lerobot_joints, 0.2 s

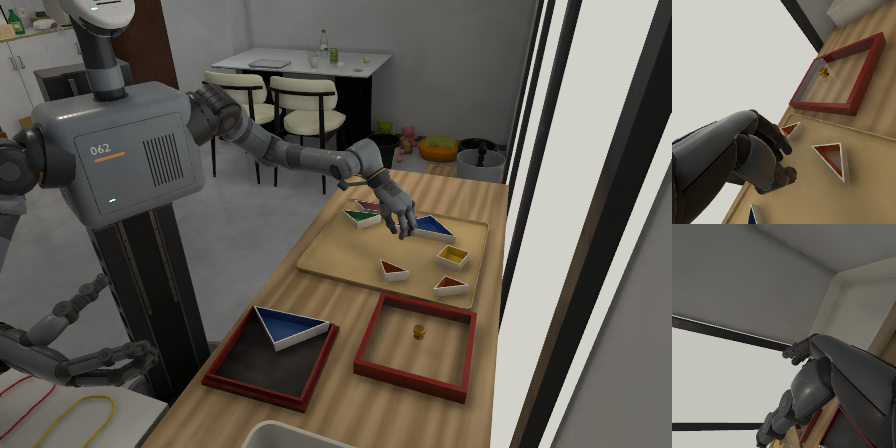R joints 8 35 11 101 -76 59 -125, 551 -195 373, 4 98 17, 92 3 -39, 96, tips 17 -13 122, 29 106 123, 6 107 125, -18 107 121. L joints -28 42 21 125 40 -60 0, 427 503 125, 10 16 -98, -99 1 -10, 18, tips 16 -29 123, 25 -64 124, 6 -64 125, -13 -40 67. Torso joints 669. Base. Camera 1044 -256 766, -64 56 -54, 67 74 -2
{"right_j1.pos": 7.6, "right_j2.pos": 34.8, "right_j3.pos": 10.6, "right_j4.pos": 101.4, "right_j5.pos": -76.0, "right_j6.pos": 59.3, "right_j7.pos": -125.2, "right_grip.pos": 100, "right_thumb_x.pos": 16.8, "right_thumb_y.pos": -12.7, "right_thumb_z.pos": 121.9, "right_index_x.pos": 29.1, "right_index_y.pos": 106.0, "right_index_z.pos": 123.5, "right_middle_x.pos": 5.6, "right_middle_y.pos": 107.0, "right_middle_z.pos": 124.6, "right_ring_x.pos": -18.0, "right_ring_y.pos": 106.8, "right_ring_z.pos": 121.1, "left_j1.pos": -27.7, "left_j2.pos": 42.1, "left_j3.pos": 21.4, "left_j4.pos": 124.9, "left_j5.pos": 40.0, "left_j6.pos": -59.6, "left_j7.pos": 0.4, "left_grip.pos": 19, "left_thumb_x.pos": 16.4, "left_thumb_y.pos": -29.4, "left_thumb_z.pos": 123.4, "left_index_x.pos": 25.0, "left_index_y.pos": -63.7, "left_index_z.pos": 124.3, "left_middle_x.pos": 5.6, "left_middle_y.pos": -63.6, "left_middle_z.pos": 124.8, "left_ring_x.pos": -13.1, "left_ring_y.pos": -40.0, "left_ring_z.pos": 66.6, "t1.pos": 669.0, "forward.pos": 0.0, "left.pos": 0.0, "turn_left.pos": 0.0}

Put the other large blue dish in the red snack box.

{"right_j1.pos": 7.6, "right_j2.pos": 34.7, "right_j3.pos": 10.6, "right_j4.pos": 101.4, "right_j5.pos": -76.0, "right_j6.pos": 59.3, "right_j7.pos": -125.2, "right_grip.pos": 100, "right_thumb_x.pos": 16.8, "right_thumb_y.pos": -12.7, "right_thumb_z.pos": 121.9, "right_index_x.pos": 29.1, "right_index_y.pos": 105.9, "right_index_z.pos": 123.5, "right_middle_x.pos": 5.6, "right_middle_y.pos": 107.0, "right_middle_z.pos": 124.6, "right_ring_x.pos": -18.0, "right_ring_y.pos": 106.8, "right_ring_z.pos": 121.1, "left_j1.pos": -26.8, "left_j2.pos": 39.4, "left_j3.pos": 23.1, "left_j4.pos": 122.4, "left_j5.pos": 34.3, "left_j6.pos": -59.9, "left_j7.pos": 6.5, "left_grip.pos": 18, "left_thumb_x.pos": 16.5, "left_thumb_y.pos": -29.5, "left_thumb_z.pos": 123.5, "left_index_x.pos": 25.3, "left_index_y.pos": -63.7, "left_index_z.pos": 124.3, "left_middle_x.pos": 5.6, "left_middle_y.pos": -62.9, "left_middle_z.pos": 124.6, "left_ring_x.pos": -13.2, "left_ring_y.pos": -40.0, "left_ring_z.pos": 66.7, "t1.pos": 669.0, "forward.pos": 0.0, "left.pos": 0.0, "turn_left.pos": 0.0}
